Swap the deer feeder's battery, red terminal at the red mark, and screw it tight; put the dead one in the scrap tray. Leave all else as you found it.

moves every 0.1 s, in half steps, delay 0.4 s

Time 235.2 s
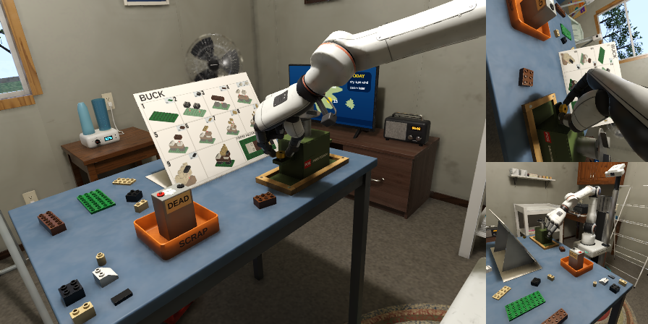C522 R518578447511587548403500523010t521544676i522587678m509564590r485561580l469559573e631504360

R495504507501572498500l500501500
R495504509501582498500t502514496i502485495
R496504509499582497500
R496504509500582496500
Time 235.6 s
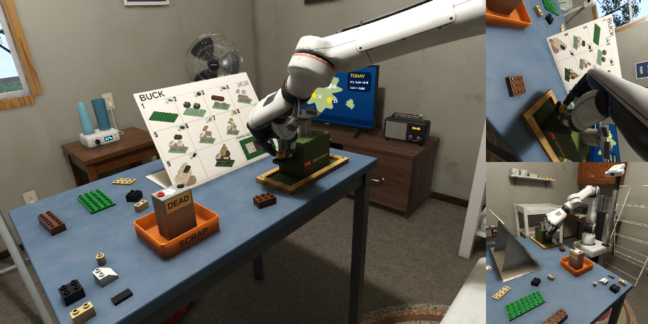C522 R517578447526587542415500553009t521545676i522586678m509564589r486561580l469559572e624504364

R498504510500580496500
R501504509500574496500
R503504508500566496500
R502504505499542497500
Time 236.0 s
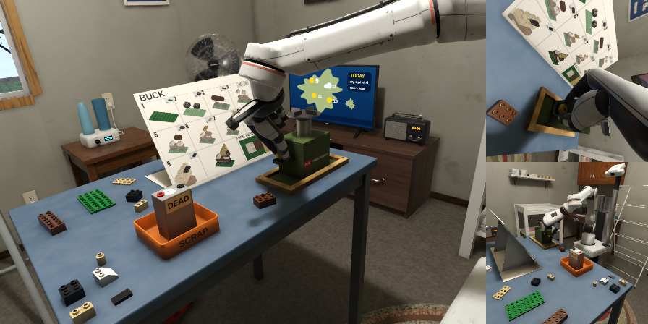C522 R517578448545588518464500593009t522544676i523586678m509564589r486561580l468560572e605508370

R502504501497516497500
hold
R503504499499500497500
hold
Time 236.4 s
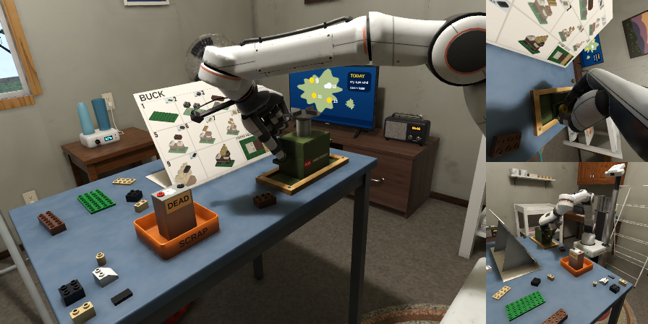C522 R517578448548587494515499599010t521544676i523585678m509564589r486561580l468560572e584518379

Rt503513497i501488497
R503500497498498499500t501506499i500495499
R503498497500494500500t500499500i501500500
R504498495500478500500i501500500
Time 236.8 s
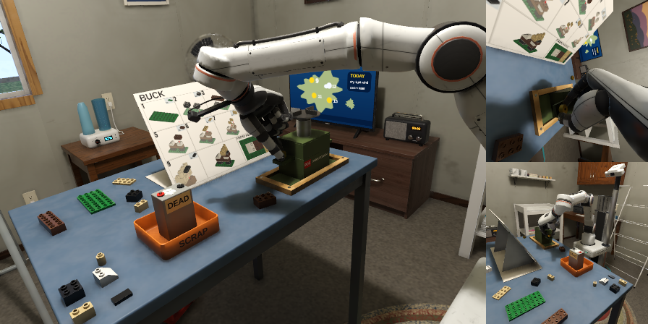C522 R517578448549587492518500598010t521544676i522586678m509564589r486561580l468560572e581521381

R505498493500460500500t500498500i500501500
R504500491499442502500t500498500i500501499
R504500491501430503500t499495500i499504499m500500501r500500501l500500501
R506500490500424504500t500495500i499506499m500500503r500498506l500500504
